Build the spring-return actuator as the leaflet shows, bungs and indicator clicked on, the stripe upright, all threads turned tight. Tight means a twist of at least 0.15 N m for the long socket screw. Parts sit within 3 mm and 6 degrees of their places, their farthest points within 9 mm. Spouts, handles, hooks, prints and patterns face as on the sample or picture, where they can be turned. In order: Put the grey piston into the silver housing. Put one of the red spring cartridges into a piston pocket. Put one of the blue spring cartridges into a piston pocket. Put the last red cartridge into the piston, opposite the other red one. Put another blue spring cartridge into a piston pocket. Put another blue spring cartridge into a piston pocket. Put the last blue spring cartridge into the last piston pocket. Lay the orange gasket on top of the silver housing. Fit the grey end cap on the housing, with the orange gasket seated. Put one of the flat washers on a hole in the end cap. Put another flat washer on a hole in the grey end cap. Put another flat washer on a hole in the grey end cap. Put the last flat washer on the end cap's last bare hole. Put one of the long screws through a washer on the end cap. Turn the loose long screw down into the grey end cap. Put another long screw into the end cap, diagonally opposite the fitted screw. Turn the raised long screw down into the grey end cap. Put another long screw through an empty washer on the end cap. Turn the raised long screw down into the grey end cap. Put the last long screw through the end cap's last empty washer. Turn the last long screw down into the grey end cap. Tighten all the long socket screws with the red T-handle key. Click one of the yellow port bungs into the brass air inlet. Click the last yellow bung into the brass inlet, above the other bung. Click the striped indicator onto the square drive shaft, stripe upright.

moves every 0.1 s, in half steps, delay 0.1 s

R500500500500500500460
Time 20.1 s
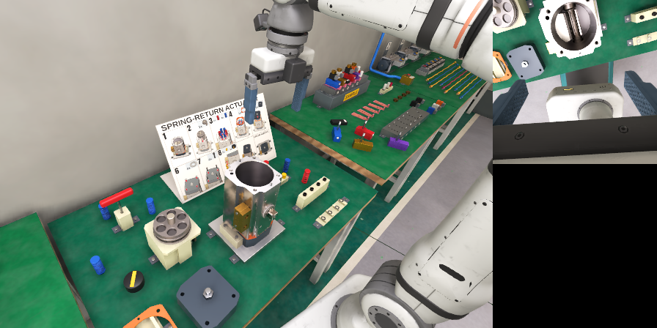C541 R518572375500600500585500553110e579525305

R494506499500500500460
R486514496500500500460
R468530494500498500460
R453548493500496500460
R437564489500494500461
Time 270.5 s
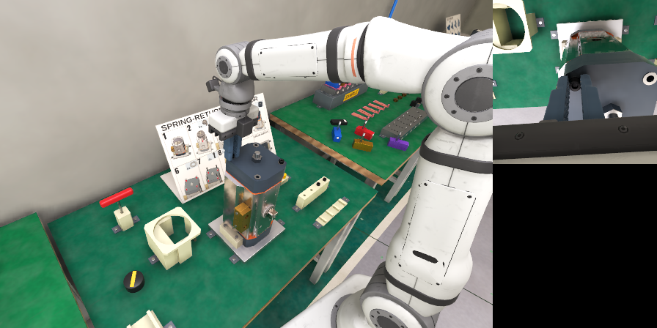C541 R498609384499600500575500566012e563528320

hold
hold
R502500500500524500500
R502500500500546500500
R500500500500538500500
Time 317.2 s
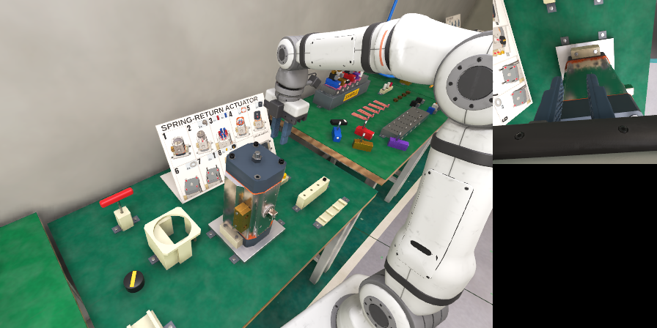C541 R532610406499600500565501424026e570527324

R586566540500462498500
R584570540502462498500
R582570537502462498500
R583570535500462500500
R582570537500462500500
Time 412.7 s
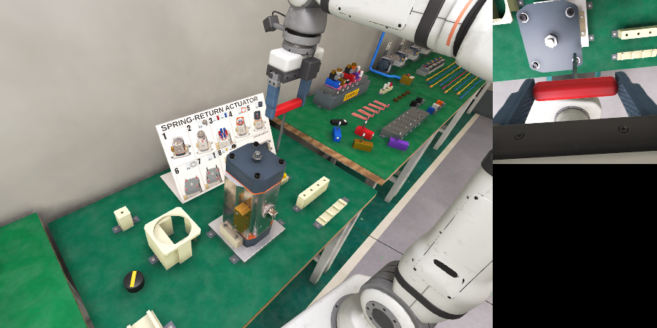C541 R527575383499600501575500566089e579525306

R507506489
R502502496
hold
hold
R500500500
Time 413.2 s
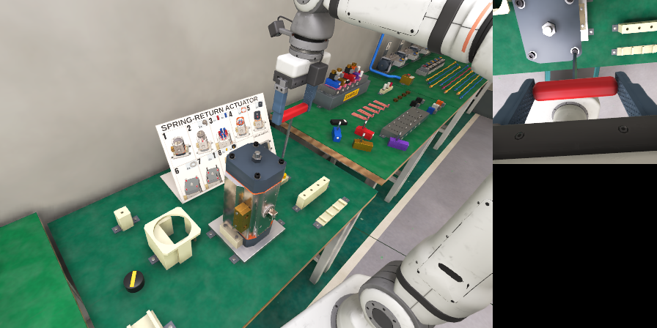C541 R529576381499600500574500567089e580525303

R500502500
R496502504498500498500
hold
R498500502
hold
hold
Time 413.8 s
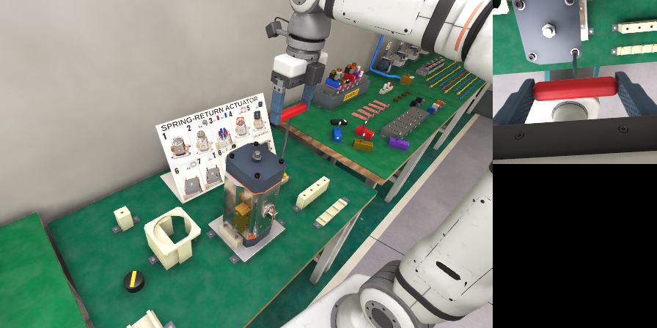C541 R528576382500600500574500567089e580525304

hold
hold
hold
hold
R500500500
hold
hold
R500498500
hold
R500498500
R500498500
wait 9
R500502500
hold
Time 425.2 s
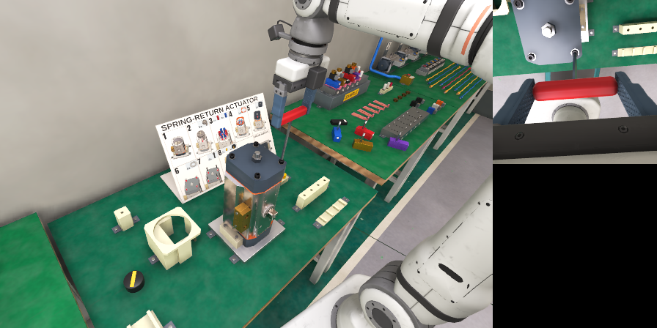C541 R529578381499600501574500567089e581525303

R500504500
R500506500
R500506500
R500506500
R500500502
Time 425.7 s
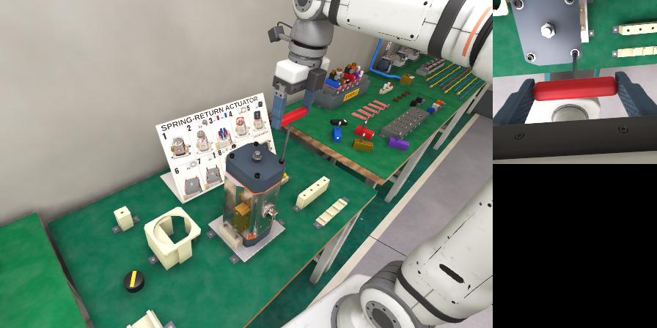C541 R529578381499600501574500567089e581525303

hold
hold
hold
hold
R500500500
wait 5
R500502500
hold
R500504500
R500504500500504500500
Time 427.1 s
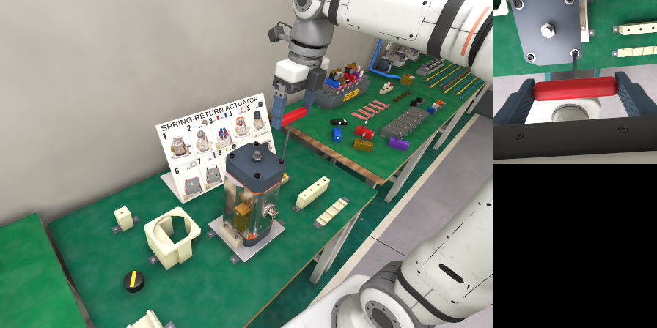C541 R529578381499600501574500567089e581525303

R500504500500510500500
R500502500500516500500
R500502500500518500500
R500504500500518500500
R500502500500516500500
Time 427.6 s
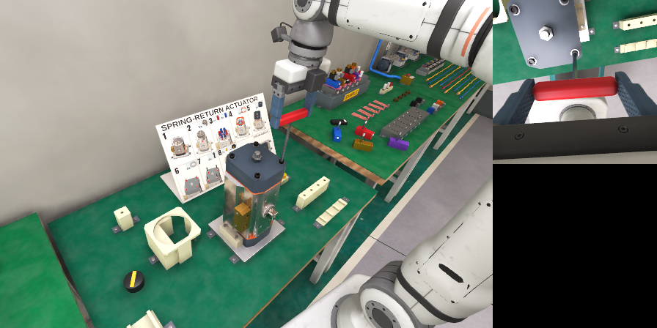C541 R529579381499600501581500559089e581525303

R500500500500516500500
R500500500500518500500
R500500500500494500500
hold
hold
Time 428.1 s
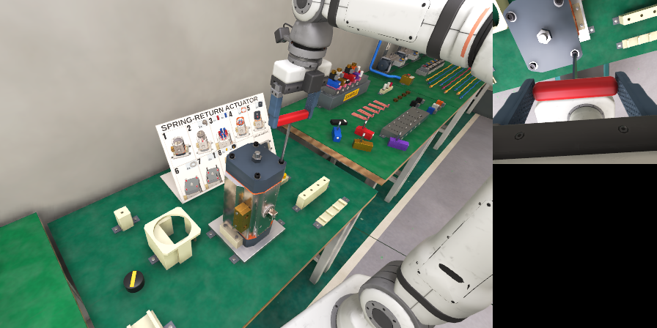C541 R529579381499600501584500554089e581525303

hold
hold
R500500500
R500502500
R500504500
R500506500
hold
hold
R500504500
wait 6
R500506500
R500508500
hold
R500508500500508500500
R500508500500524500500
R500506502498534500500
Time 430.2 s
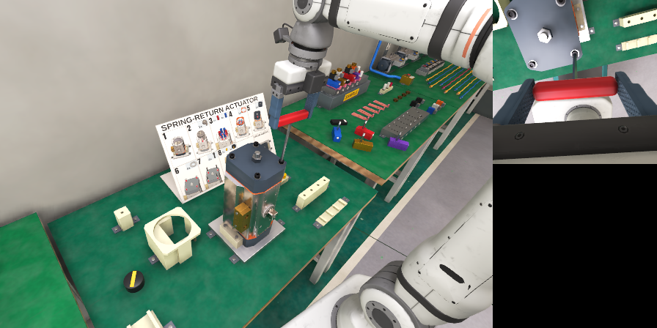C541 R529579381499600501584500554089e581525303

R500508502498538500500
R500508500500540500500
R500500500500494500500
hold
hold
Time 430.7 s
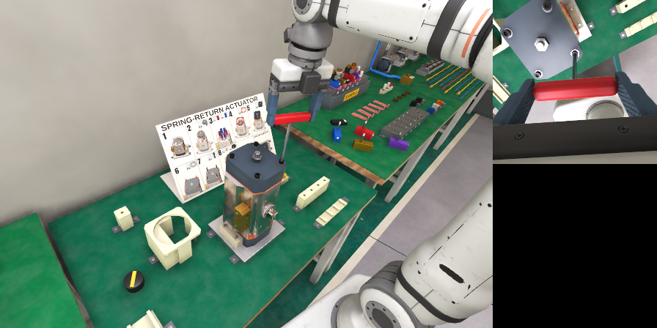C541 R529579381499600501594500535089e581525303

hold
R500500500
R500498500
R500488500500498500500
R496476498500494500500
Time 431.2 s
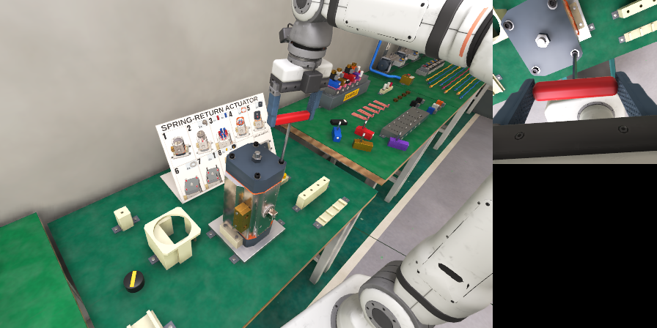C541 R529579381499600501591501541089e581525303

R485476486500486500500
R471482473500480500500
R458490461500474500500
R449496454500470500500
R449500452500472500500
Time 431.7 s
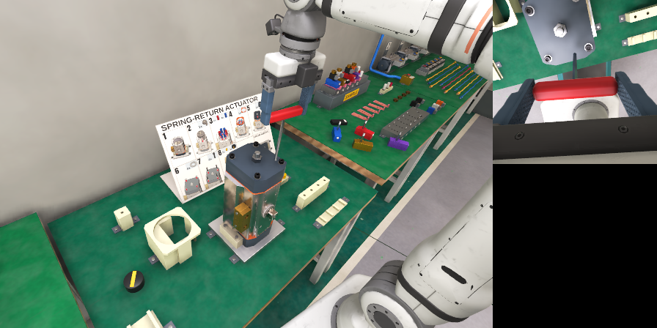C541 R523574375499600501583500555089e581525303

R453500456500476500500
R465504470498486500500
R478508481498492500500
R489506491
hold
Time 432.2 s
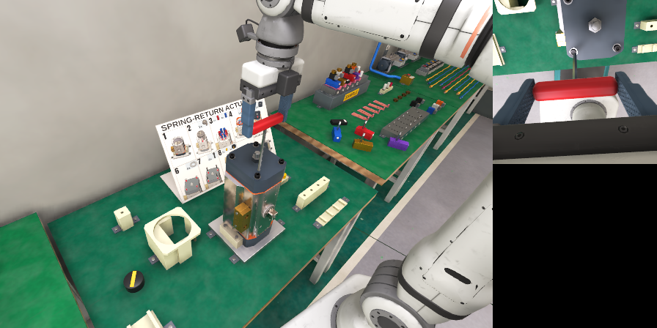C541 R513575367500600500574500567089e581525304

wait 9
R500498500
hold
hold
hold
R500498500
hold
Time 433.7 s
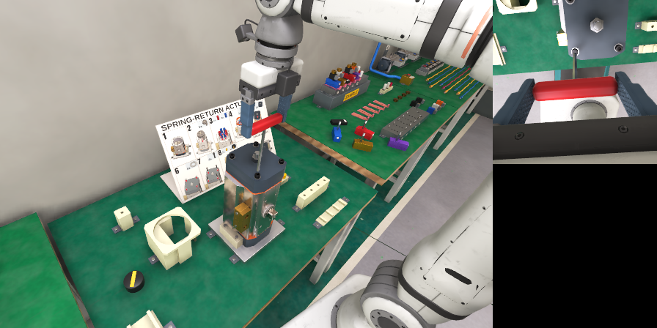C541 R513575367500600500574500567089e581525304

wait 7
R500502500
R500504500
hold
R502502500
R502502500
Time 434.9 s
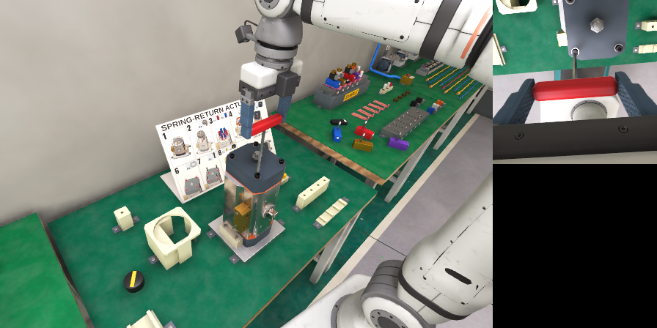C541 R513576367500600500574500567089e581525304

R500504500
hold
R500502500
R500502500
R500504500
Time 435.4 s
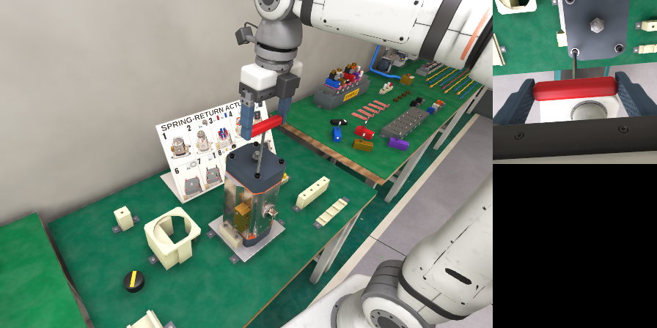C541 R513576367500600500574500567089e581525303

hold
R500502500
R500502500
R500504500
R500504500
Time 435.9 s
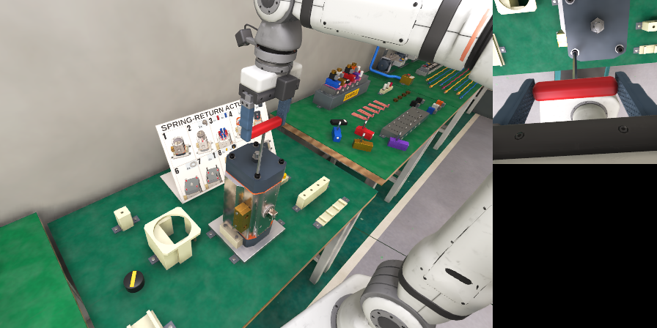C541 R513577367500600500574500567089e581525303

hold
R500502500
R500504500
hold
R500504500
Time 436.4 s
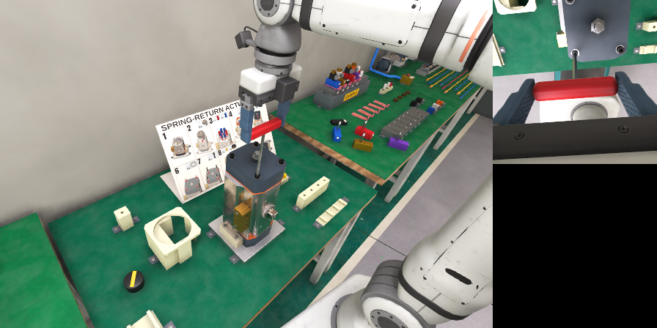C541 R513578367500600500574500567089e581525303

hold
hold
hold
R500500500
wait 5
R500502500
hold
hold
R500504500
hold
hold
hold
hold
R500502500
hold
hold
R500504502
hold
R498504502
hold
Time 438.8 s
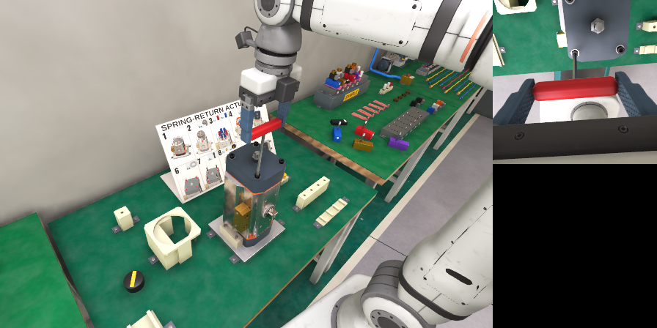C541 R513578367499600500574500567089e581525303

hold
hold
R500502500
hold
R500504500
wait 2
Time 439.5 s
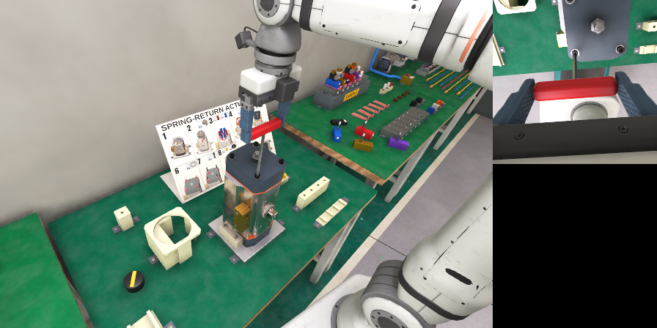C541 R513578367500600500574500567089e581525303

R498504500
hold
R498502500
R500502500
R500504500
hold
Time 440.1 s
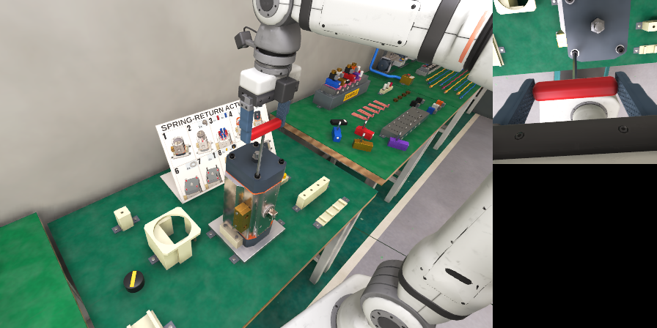C541 R513578367500600500574500567089e581525304

R500504502
hold
R502502502
hold
R500504500
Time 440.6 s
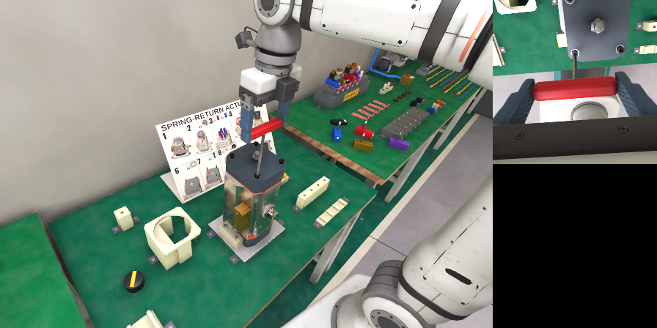C541 R513578367499600500574501567089e581525303

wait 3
R500502500
hold
R500504500
hold
hold
R500498500500500500500
R500496500
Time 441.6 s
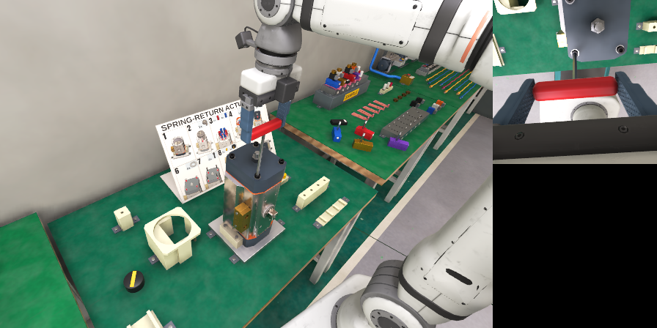C541 R513578367499600500574500567089e581525303

R502494498502500502500
hold
R502496500
hold
hold
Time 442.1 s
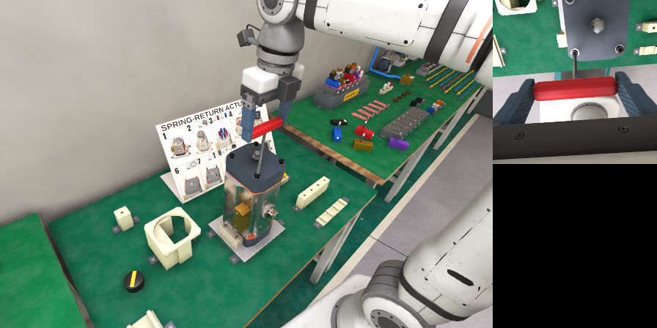C541 R513577367498600501574500567089e582525303

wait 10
R498500498
hold
hold
hold
hold
hold
hold
hold
hold
hold
R502498502
hold
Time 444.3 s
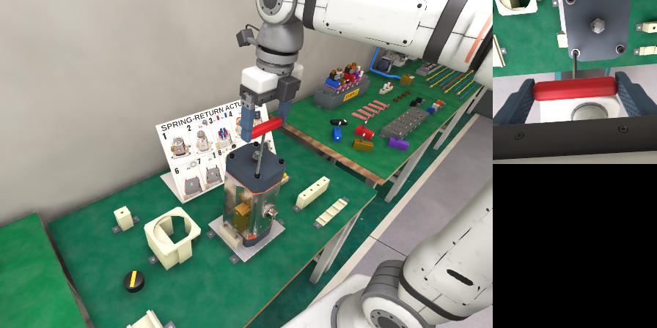C541 R513577367499600501574500567089e582525303

hold
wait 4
R500502498
hold
R500504500
R498504500
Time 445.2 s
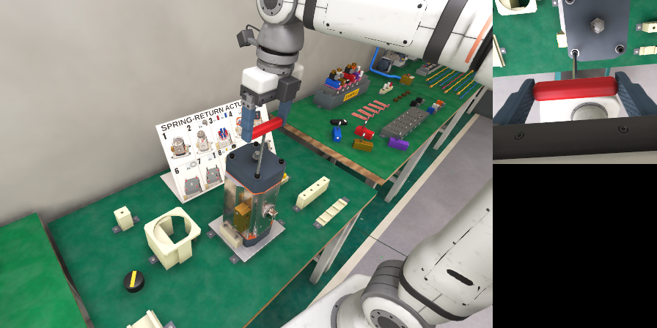C541 R513578367499600501574500567089e582525303

R498506500
R500504500
R500504500
hold
R500500500
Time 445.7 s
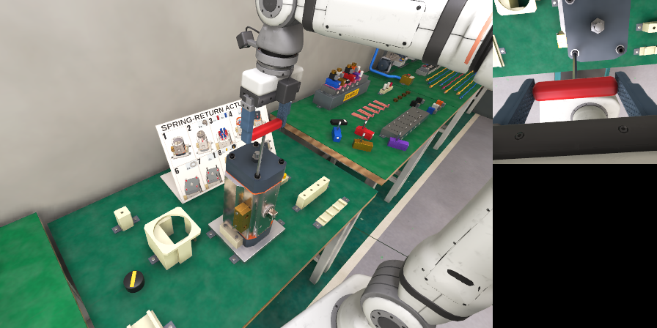C541 R513578367499600501574500567089e582525303

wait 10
R500502500
hold
hold
R500504500500504500500
R500504500500510500500
R500504500500516500500
R500504500500518500500
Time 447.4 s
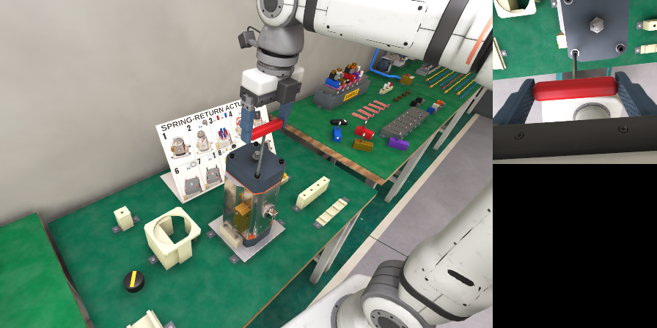C541 R513578367498600501577500564089e582525302

R500502500500518500500
R500504500500516500500
R500504500500516500500
R500504500500518500500
R500502502498518500500
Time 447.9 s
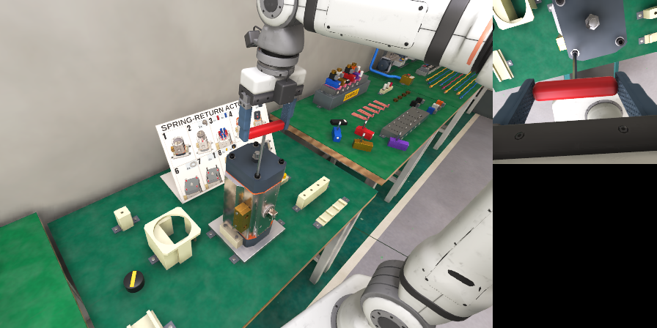C541 R513578366498600502586500552089e582525302

R500504502498518500500
R500504500500518500500
R498504500500518498500
R498502500500518498500
R500504500500518500500
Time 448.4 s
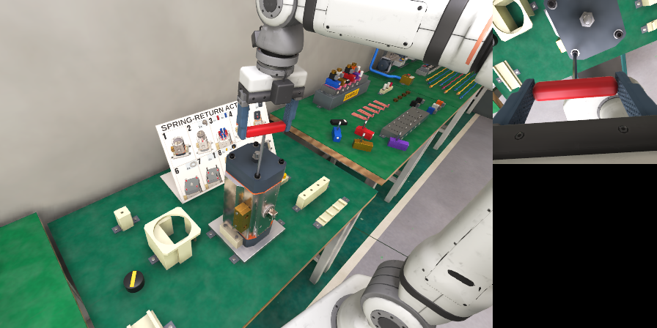C541 R513578367499600501593500538089e582525303

R502504500500518502500
R500502500500516500500
R498502502498516498500
R500504500500518500500
R500504500500518500500
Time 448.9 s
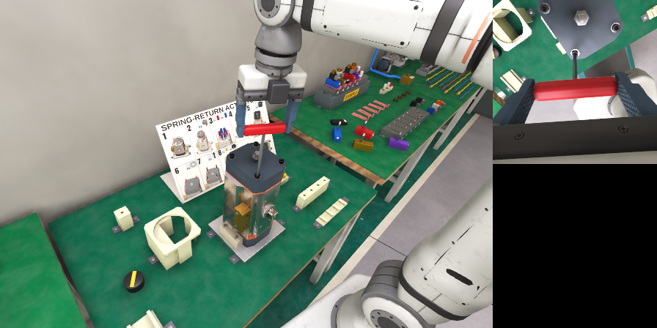C541 R513578367500600501597500523089e582525303

R500504500500518500500
R500502500500518500500
R500504500500518500500
R500504500500516500500
R500502500500516500500
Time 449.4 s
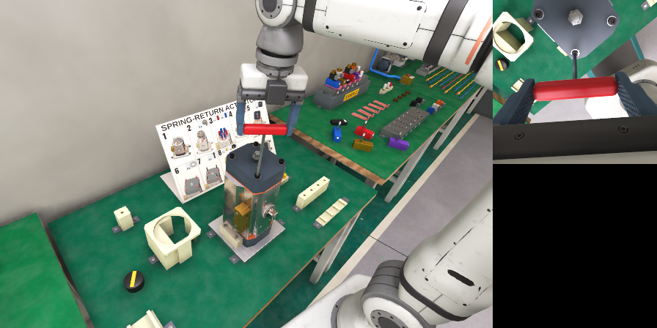C541 R513578367499600502600501508089e582525303

R500504500500518500500
R500502500500518500500
R500500500500518500500
R500500500500516500500
R500500500500494500500
